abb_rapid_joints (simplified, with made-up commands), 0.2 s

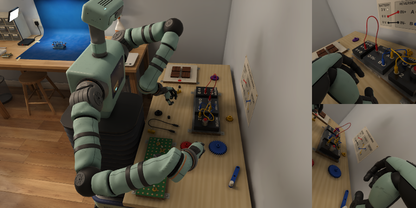R joints 27 68 4 94 136 -91 -19, 483 -360 251, 15 26 -95, 48 82 30, 14, tips 14 21 90, 14 58 91, 5 37 63. L joints 120 18 -106 124 -138 117 -7, 364 33 172, 48 -14 -87, -28 -96 0, 14, tips 14 -21 90, 14 -58 91, 5 -36 62. Torso joints 257. Base. Camera 460 -849 907, -17 75 -64, 98 17 -6
T_ROB_R: MoveAbsJ [26.5,67.9,4.4,93.9,136.1,-90.8,-18.6], v10, fine, tool0;
T_ROB_R: g_MoveTo 14.2;
T_ROB_R: Set_thumb [14.4,20.8,90.2];
T_ROB_R: Set_index [14.1,58.3,91.5];
T_ROB_R: Set_middle [4.7,36.8,63.0];
T_ROB_L: MoveAbsJ [120.3,18.4,-105.5,124.5,-137.8,116.7,-7.0], v10, fine, tool0;
T_ROB_L: g_MoveTo 14.1;
T_ROB_L: Set_thumb [14.2,-20.7,90.3];
T_ROB_L: Set_index [14.1,-58.3,91.4];
T_ROB_L: Set_middle [5.1,-36.4,62.2];
Set_torso [257.4];
Set_base [0.0,0.0,0.0];

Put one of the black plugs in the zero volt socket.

T_ROB_R: g_MoveTo 14.1;
T_ROB_R: Set_thumb [14.2,20.1,90.2];
T_ROB_R: Set_index [14.0,58.1,91.4];
T_ROB_R: Set_middle [4.7,36.7,63.4];
T_ROB_L: MoveAbsJ [118.4,16.5,-107.2,123.9,-139.4,116.2,-4.9], v40, fine, tool0;
T_ROB_L: Set_thumb [14.4,-19.9,89.9];
T_ROB_L: Set_index [14.0,-58.2,91.3];
